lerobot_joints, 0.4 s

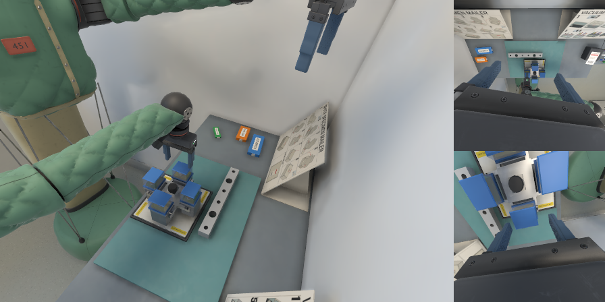R joints 76 20 -90 111 -105 91 -12, 614 107 177, 0 -1 -100, -97 -23 0, 76. L joints 105 29 -81 73 98 -109 46, 912 159 608, 0 0 -100, 0 -100 0, 110. Torso joints 754. Base. Camera 1001 -279 740, -35 64 -68, 82 56 11
{"right_j1.pos": 76.0, "right_j2.pos": 20.1, "right_j3.pos": -89.9, "right_j4.pos": 111.5, "right_j5.pos": -104.7, "right_j6.pos": 90.7, "right_j7.pos": -12.2, "right_grip.pos": 69, "left_j1.pos": 104.9, "left_j2.pos": 28.8, "left_j3.pos": -80.7, "left_j4.pos": 72.7, "left_j5.pos": 97.6, "left_j6.pos": -109.0, "left_j7.pos": 46.2, "left_grip.pos": 100, "t1.pos": 754.0, "forward.pos": 0.0, "left.pos": 0.0, "turn_left.pos": 0.0}

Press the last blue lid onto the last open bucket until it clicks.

{"right_j1.pos": 79.6, "right_j2.pos": 21.7, "right_j3.pos": -85.5, "right_j4.pos": 123.0, "right_j5.pos": -98.3, "right_j6.pos": 95.6, "right_j7.pos": -2.6, "right_grip.pos": 69, "left_j1.pos": 104.9, "left_j2.pos": 28.8, "left_j3.pos": -80.7, "left_j4.pos": 72.6, "left_j5.pos": 97.6, "left_j6.pos": -109.0, "left_j7.pos": 46.1, "left_grip.pos": 100, "t1.pos": 753.8, "forward.pos": 0.0, "left.pos": 0.0, "turn_left.pos": 0.0}
